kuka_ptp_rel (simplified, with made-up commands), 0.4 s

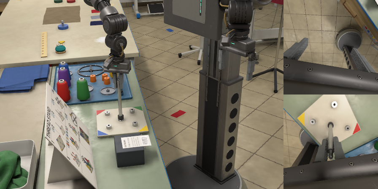R joints 93 6 -112 94 -68 1 -42, 496 -60 196, 0 0 -100, 63 -78 0, 15. L joints -14 124 11 125 -66 24 138, 367 478 412, 0 0 -100, 0 -100 0, 110. Torso joints 894. Base. Camera 1359 1268 984, -53 -71 -47, -79 61 -3

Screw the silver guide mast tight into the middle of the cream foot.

R: PTP_REL {A1 -0.57, A2 0.27, A3 1.24, A4 -0.18, A5 -1.10, A6 -0.27, A7 41.90}
R: GRIP(0.0)
L: PTP_REL {A1 0.11, A2 -0.05, A3 0.19, A4 -0.08, A5 -0.28, A6 0.19, A7 -0.09}
SET_torso({t1 -1.3})
